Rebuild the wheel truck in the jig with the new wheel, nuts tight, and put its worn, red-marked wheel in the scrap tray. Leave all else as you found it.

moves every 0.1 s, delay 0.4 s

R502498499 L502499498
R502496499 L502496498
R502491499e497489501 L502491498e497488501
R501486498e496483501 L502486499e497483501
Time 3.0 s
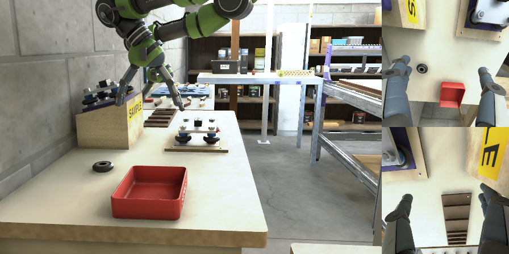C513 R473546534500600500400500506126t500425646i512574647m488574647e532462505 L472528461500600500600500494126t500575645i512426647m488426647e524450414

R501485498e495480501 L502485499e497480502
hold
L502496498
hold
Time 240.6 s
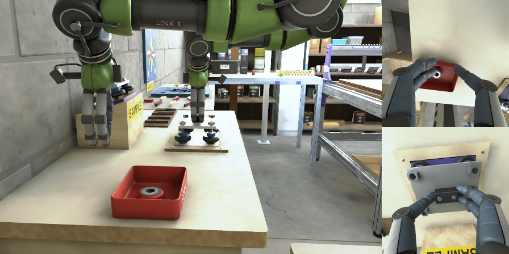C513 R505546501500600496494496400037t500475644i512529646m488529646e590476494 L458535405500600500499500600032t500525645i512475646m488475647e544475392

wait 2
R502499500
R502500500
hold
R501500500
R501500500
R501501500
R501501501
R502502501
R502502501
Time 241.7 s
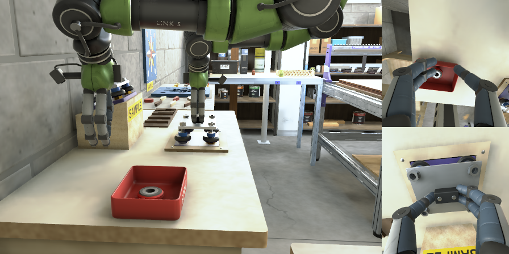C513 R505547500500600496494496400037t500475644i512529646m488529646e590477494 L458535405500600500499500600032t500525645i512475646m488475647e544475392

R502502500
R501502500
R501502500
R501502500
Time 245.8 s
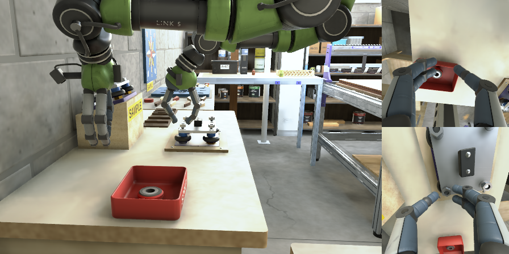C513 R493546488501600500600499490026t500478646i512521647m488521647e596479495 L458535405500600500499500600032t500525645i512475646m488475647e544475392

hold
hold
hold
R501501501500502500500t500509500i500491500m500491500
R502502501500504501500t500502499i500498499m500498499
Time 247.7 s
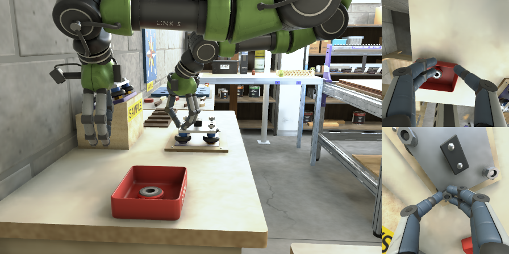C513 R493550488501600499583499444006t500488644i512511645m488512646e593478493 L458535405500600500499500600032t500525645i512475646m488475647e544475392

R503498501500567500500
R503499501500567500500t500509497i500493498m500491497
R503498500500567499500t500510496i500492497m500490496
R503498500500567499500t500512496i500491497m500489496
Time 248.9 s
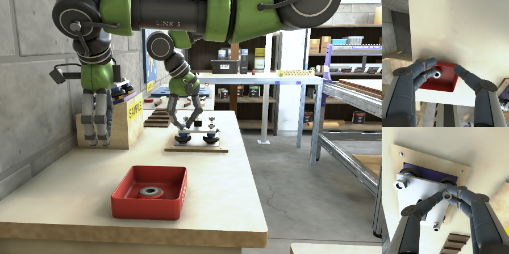C513 R495550488498600501402499481006t500488644i512511646m488512646e555453490 L458535405500600500499500600032t500525645i512475646m488475647e544475392

R501499499499568501500
R500499499498568501500
R500499500498568501500
R500499500499568501500
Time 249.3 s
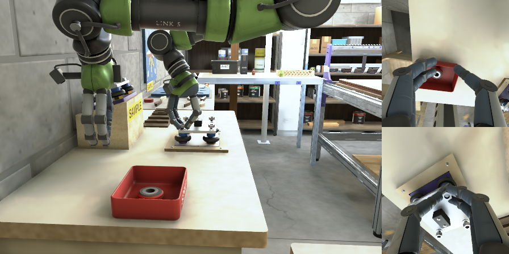C513 R494550487500600501417499556006t500488644i512511645m488511646e557455496 L458535405500600500499500600032t500525645i512475646m488475647e545475392

R500499500499568501500
R500499501499568502500
R500499501499568502500
R500499501500568502500
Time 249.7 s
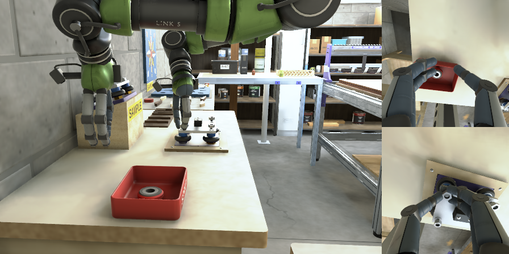C513 R494550487501600501481499598006t500488644i512511645m488511646e571467500 L458535405500600500499500600032t500525645i512475646m488475647e545475392

R500499502500566502500
R500499502500563502500
R500499501500550503500
R500499501500531503500
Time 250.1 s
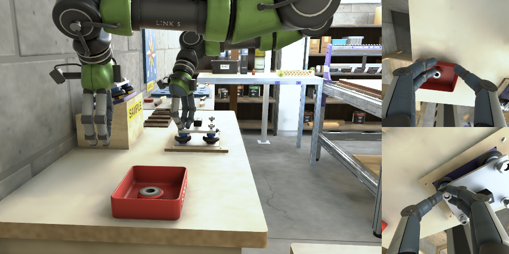C513 R493550487502600500556499583006t500488644i512511645m488511646e586475499 L458535405500600500499500600032t500525645i512475646m488475647e544475392

hold
hold
Rt500508497i500495498m500493497
hold
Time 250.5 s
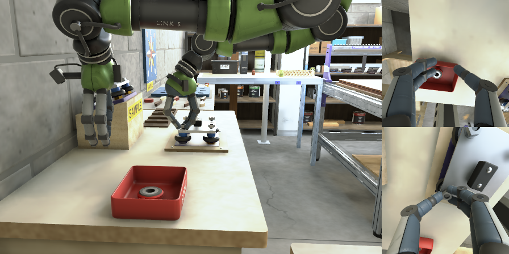C513 R493550488501600500596499530006t500488644i512511645m488511646e594478496 L458535405500600500499500600032t500525645i512475646m488475647e544475392

Rt500506498i500496499m500494498
R501498500500499500500t500502499i500498499m500498499
R502498501t500499500i500500499m500501500
R502498501500498500500t500498500i500502500m500502500
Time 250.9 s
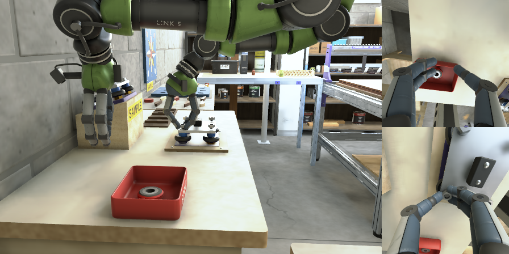C513 R493550488500600500597500523006t500488644i512511646m488511646e595479496 L458535405500600500499500600032t500525645i512475646m488475647e544475392

R502497500500494500500t500497500i500503500m500503500
R502495500500478500500t500497500i500504500m500503500
R502494500500461500500t500497500m500503500
R502495500500446500500t500499500
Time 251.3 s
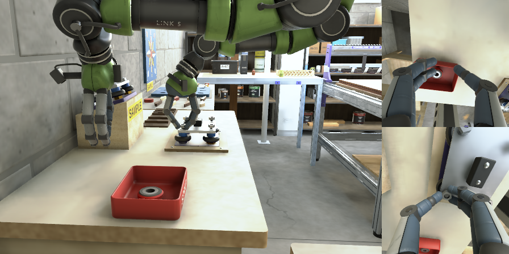C513 R493550488500600500597500524009t500486645i512512646m488513646e595479496 L458535405500600500499500600032t500525645i512475646m488475647e544475392

R502497499499438500500t500498500i500502500m500503500
R501498499499434501500
R501499499499432501500
R501499500499432501500t500498501i500501501
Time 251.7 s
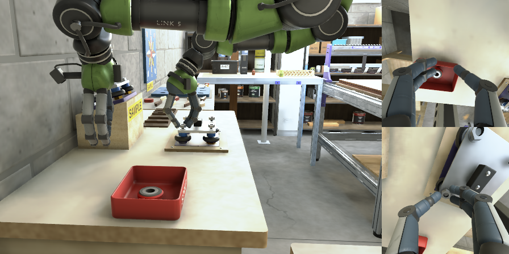C513 R493548488501600500587499550016t500483645i512516646m488516646e595478497 L458535405500600500499500600032t500525645i512475646m488475647e544475392

R502498500499432500500i500501501
R503498500499432500500i500501501
R503498500500432499500i500501500
R503499501500432499500
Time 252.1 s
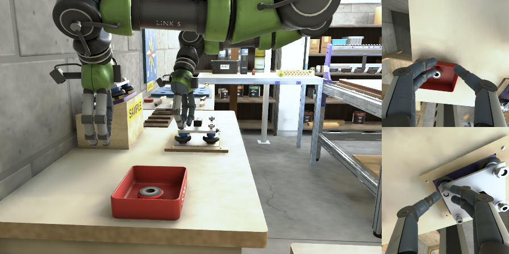C513 R494548487500600501528499596019t500482645i512517646m488518646e585475499 L458535405500600500499500600032t500525645i512475646m488475647e544475392

R503498501500433499500
R503498501500433500500
R503498501500433500500
R503498501500432500500
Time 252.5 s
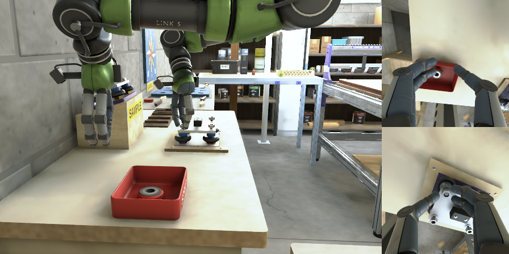C513 R494548487499600500451499587021t500480646i512519647m488518646e570466500 L458535405500600500499500600032t500525645i512475646m488475647e544475392

R503497502500432499500
R503498502500432499500
R502498502501433500500
R502498502501433500500
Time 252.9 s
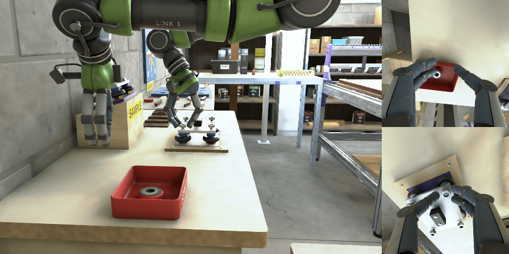C513 R494548488499600500404499527021t500480646i512519646m488518646e557455496 L458535405500600500499500600032t500525645i512475646m488475647e544475392

R502498502501433500500
R502499501501432500500
R502499501500432500500
R501499501500432501500
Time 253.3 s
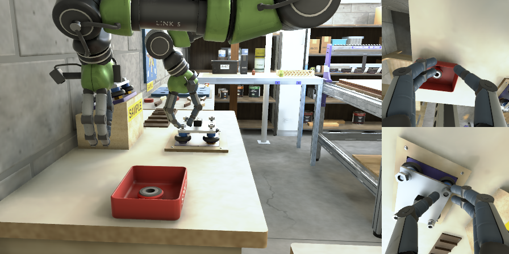C513 R494548488500600499413499450022t500480646i512519646m488518646e555453490 L458535405500600500499500600032t500525645i512475646m488475647e545475392

R501499501500433501500
R501499501501433501500
R501499501501433501500
R500499500501432501500
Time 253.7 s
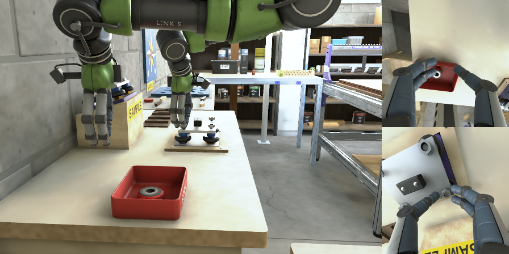C513 R494548488500600499475499403022t500480646i512519646m488518646e569465487 L458535405500600500499500600032t500525645i512475646m488475647e545475392

R500500500500432501500
R500500500500435501500
R501499500500438501500
R500499500500449502500
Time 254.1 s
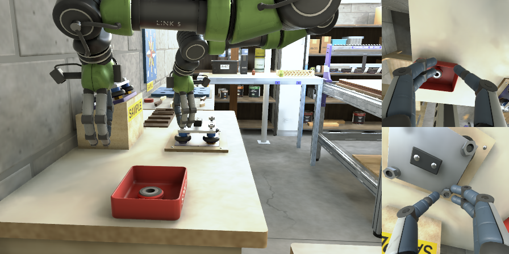C513 R494548488501600499551499414022t500480646i512519646m488518646e584474489 L458535405500600500499500600032t500525645i512475646m488475647e544475392

R499498501500467502500
R500499501
hold
hold
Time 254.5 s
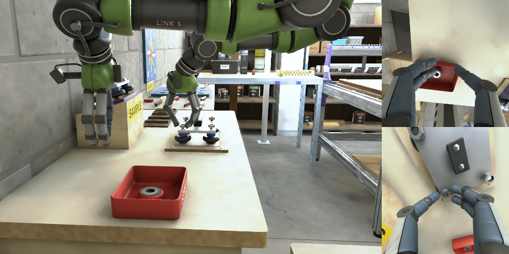C513 R493548488501600500596499472022t500480646i512519646m488518646e594478493 L458535405500600500499500600032t500525645i512475646m488475647e544475392

hold
hold
hold
R502500501
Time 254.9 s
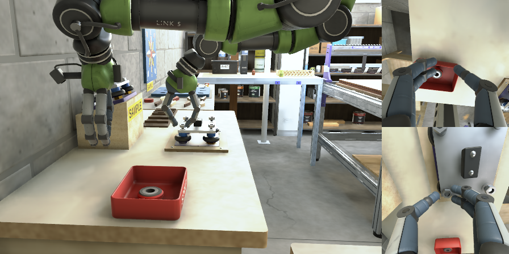C513 R493548488500600500600500492022t500480646i512519646m488518646e596479495 L458535405500600500499500600032t500525645i512475646m488475647e544475392

R503500501
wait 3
R501502500500499500500t500504500i500497500m500498500
R501504500500497500500t500505500i500495500m500496500
R501504500t500505500
R501502500500499500500t500505500i500495500m500496500
R501500500500501500500t500500499i500495500m500496500
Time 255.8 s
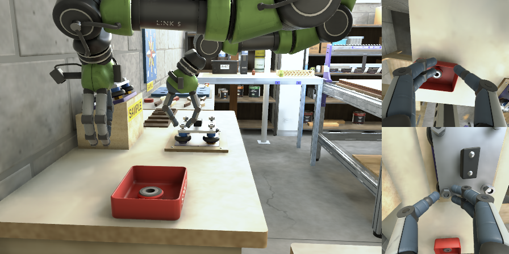C513 R493548488500600500600500492022t500480646i512519646m488518646e597479495 L458535405500600500499500600032t500525645i512475646m488475647e544475392

R501500500500506500500m500496500
R502500501500522500500t500505498i500498499m500499499
R502500501500539500500t500512496i500494497m500495498
R502499502500554500500t500517493i500491495m500491496
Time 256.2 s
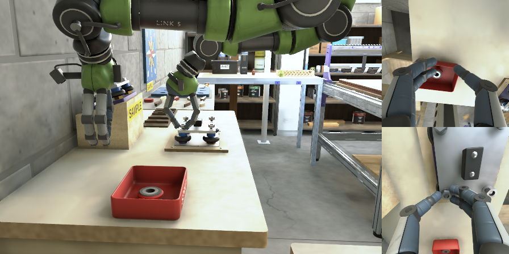C513 R493549488500600500600500495013t500485646i512514647m488515646e596479495 L458535405500600500499500600032t500525645i512475646m488475647e544475392

R502499502500563500500t500517493i500490496
R503499502500567500500m500491496
R503499501501568500500
R503499501501569500500i500490496
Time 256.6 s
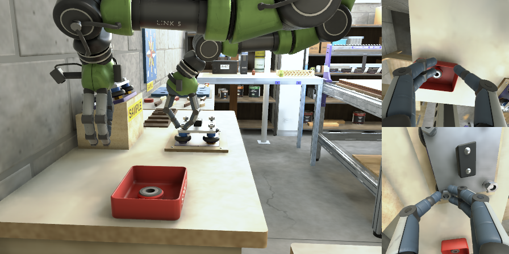C513 R493549488500600500597500475010t500485645i512512646m488513646e595478494 L458535405500600500499500600032t500525645i512475646m488475647e544475392

R503499501501569500500
R503498501501569499500
R503498500500568499500
R503498500500568499500
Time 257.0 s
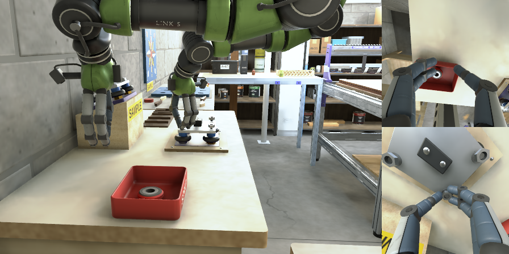C513 R494550488500600499554499416008t500487644i512512646m488512645e586475490 L458535405500600500499500600032t500525645i512475646m488475647e544475392

R503498500500568499500
R503498500500568499500
R503498500499569500500
R503498499499569501500
